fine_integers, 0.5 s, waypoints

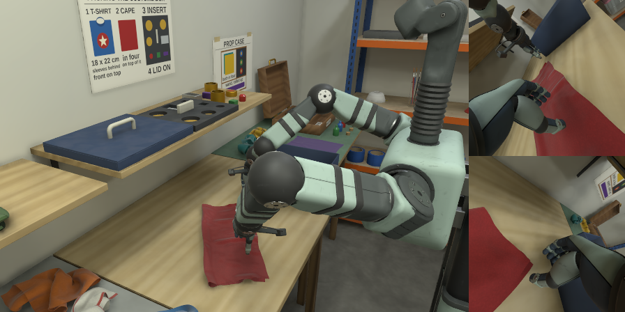R 578 -118 71, 0 0 -100, 62 -78 0, 43, tips 12 12 105, 17 67 105, 3 68 105, -11 67 102. L 443 150 66, 10 -13 -99, -57 80 -16, 50, tips 13 -8 105, 17 -70 105, 3 -70 106, -11 -71 102. Base. Camera 56 915 693, 45 -81 -39, -88 -48 0
57822,-11792,7099,29664,10327,34,4284,1219,1199,10484,1747,6734,10539,301,6752,10542,-1079,6748,10245,44271,15026,6553,-9397,29345,-2376,4961,1267,-799,10476,1747,-7049,10534,287,-6991,10563,-1058,-7054,10242,0,0,0

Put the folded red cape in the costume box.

48511,-11904,8421,29868,9972,-42,5011,1218,771,10483,1747,7006,10539,301,7024,10542,-1079,7021,10244,58095,11469,6543,-9750,29820,-66,5022,1269,-829,10476,1743,-7013,10532,290,-7010,10566,-1055,-7076,10243,-4,-9,-5
